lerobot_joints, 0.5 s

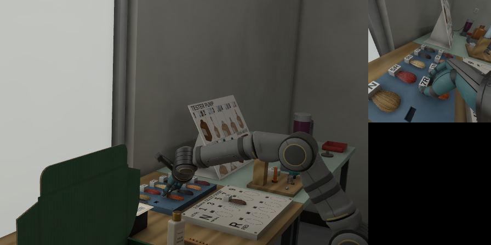R joints -4 28 0 82 -53 53 133, 632 -73 17, 57 0 -82, -1 -100 0, 13, tips 13 19 104, 13 54 105, 6 36 61. Torso joints 319. Base. Camera -80 1161 521, 47 -86 -19, -87 -48 5
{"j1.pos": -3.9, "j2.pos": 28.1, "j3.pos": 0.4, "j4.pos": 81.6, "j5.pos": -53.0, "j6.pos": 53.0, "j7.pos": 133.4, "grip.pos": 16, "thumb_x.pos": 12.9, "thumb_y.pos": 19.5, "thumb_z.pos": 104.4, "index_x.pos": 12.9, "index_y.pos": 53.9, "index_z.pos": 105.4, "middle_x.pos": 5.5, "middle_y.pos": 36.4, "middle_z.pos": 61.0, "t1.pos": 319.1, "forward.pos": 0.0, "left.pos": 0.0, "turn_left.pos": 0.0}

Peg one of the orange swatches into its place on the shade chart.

{"j1.pos": -2.9, "j2.pos": 23.8, "j3.pos": 0.9, "j4.pos": 81.5, "j5.pos": -50.7, "j6.pos": 55.4, "j7.pos": 128.8, "grip.pos": 0, "thumb_x.pos": 13.9, "thumb_y.pos": 31.7, "thumb_z.pos": 101.5, "index_x.pos": 14.1, "index_y.pos": 43.2, "index_z.pos": 102.5, "middle_x.pos": 5.6, "middle_y.pos": 36.5, "middle_z.pos": 55.2, "t1.pos": 319.2, "forward.pos": -0.2, "left.pos": 0.0, "turn_left.pos": 0.0}
